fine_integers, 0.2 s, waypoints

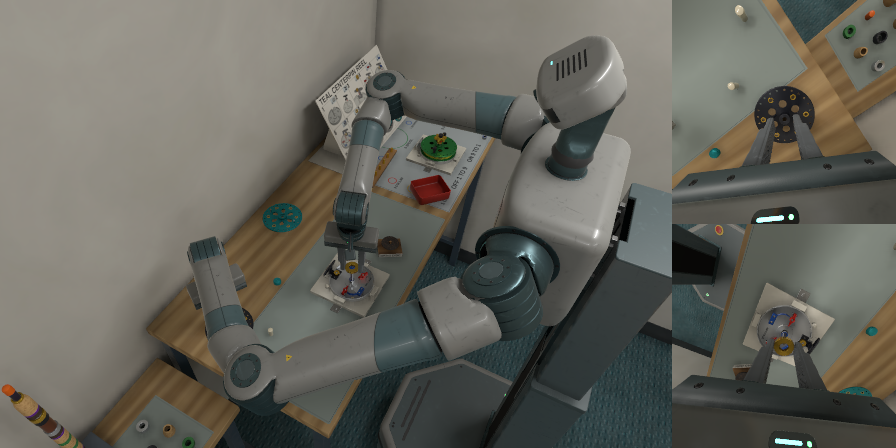R 450 23 92, 4 -14 -99, 95 31 0, 36. L 669 296 44, 0 -1 -100, 50 87 0, 34. Base. Camera 85 754 1139, 33 -59 -73, -87 -49 -1
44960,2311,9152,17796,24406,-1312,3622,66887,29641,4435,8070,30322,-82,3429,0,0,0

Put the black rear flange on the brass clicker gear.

44980,2361,8168,17792,24406,-1314,145,66909,29687,2796,8034,30333,-89,3429,1,-4,-3
